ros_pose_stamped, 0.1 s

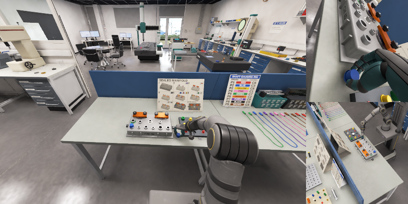R 486 5 26, 0 0 -100, 63 77 0, 19, tips 13 23 104, 20 54 105, 5 54 105. Base. Camera 27 163 639, 81 4 -59, 5 -100 0
pose: {position: {x: 0.4859, y: 0.0047, z: 0.0258}, orientation: {x: 0.337, y: 0.942, z: 0.002, w: 0.001}}
gripper: {position: 0.0186}
thumb: {thumb_x: 0.0126, thumb_y: 0.0229, thumb_z: 0.1041}
index: {index_x: 0.0198, index_y: 0.0542, index_z: 0.1055}
middle: {middle_x: 0.0053, middle_y: 0.0541, middle_z: 0.1046}
base: {forward: 0.0000, left: 0.0000, turn_left: 0.000}

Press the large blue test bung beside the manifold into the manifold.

pose: {position: {x: 0.4858, y: 0.0050, z: 0.0405}, orientation: {x: 0.336, y: 0.942, z: 0.002, w: 0.001}}
gripper: {position: 0.0042}
thumb: {thumb_x: 0.0145, thumb_y: 0.0413, thumb_z: 0.0984}
index: {index_x: 0.0184, index_y: 0.0450, index_z: 0.1028}
middle: {middle_x: 0.0051, middle_y: 0.0463, middle_z: 0.1018}
base: {forward: 0.0000, left: -0.0001, turn_left: 0.000}
